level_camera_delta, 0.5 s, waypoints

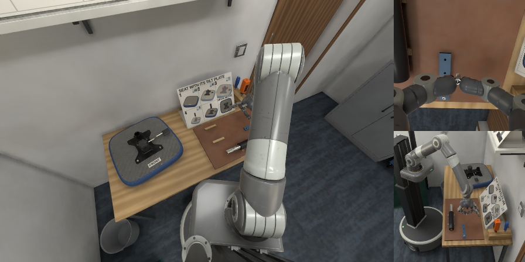R 328 775 618, -1 100 4, -45 -4 89, 3, tips 0 -16 158, 30 101 174, 0 10 160, -30 101 174. Base. Head 5 57. Camera 932, 0 84 54, 100 0 0

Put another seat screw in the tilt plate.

R396444478499497501497t500503498i500500500m500495497r500500500 B500500500
